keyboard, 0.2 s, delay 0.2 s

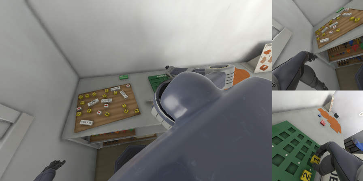R 362 647 551, 0 100 0, 98 0 21, 21, tips 15 30 124, 23 66 125, 6 65 125, -10 43 56, -22 42 51. L -327 552 -60, 0 100 0, 46 0 -89, 96, tips 15 12 123, 21 -106 124, 4 -106 125, -13 -107 122, -28 -104 102. Base. Head -47 52. Camera 706, 0 79 61, 100 0 0

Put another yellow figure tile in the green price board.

R> f4 x15
